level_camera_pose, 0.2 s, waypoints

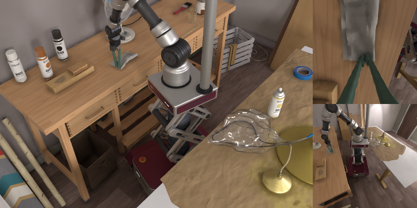R -285 1231 1654, 0 100 0, 93 0 -38, 0. Camera 2111, -2 69 72, 100 3 0
R429808664500600500593500462000

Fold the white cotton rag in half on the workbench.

R429806664500600500593501462000
